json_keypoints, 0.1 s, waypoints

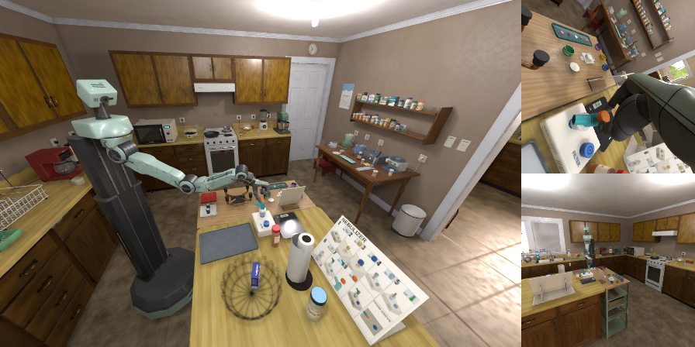R 844 251 1119, 26 -13 -96, 46 89 0, 13, tips 20 33 148, 21 76 150, 8 54 76, -14 52 68. Base. Camera 1127 -620 1822, -28 83 -49, 94 33 1
{"arm": {"points": [812.6, 266.3, 1234.0, 836.6, 236.2, 1119.2, 851.5, 265.3, 1119.3], "thumb": [19.9, 33.2, 148.4], "index": [21.4, 76.2, 150.2], "middle": [8.2, 53.9, 75.9], "ring": [-13.5, 51.9, 67.6]}, "base": [0.0, 0.0, 0.000]}

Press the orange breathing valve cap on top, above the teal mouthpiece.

{"arm": {"points": [811.9, 266.8, 1233.1, 839.7, 241.9, 1118.6, 848.7, 259.7, 1118.6], "thumb": [21.8, 39.3, 146.4], "index": [21.6, 70.2, 148.1], "middle": [8.2, 53.7, 76.4], "ring": [-13.5, 51.8, 66.8]}}
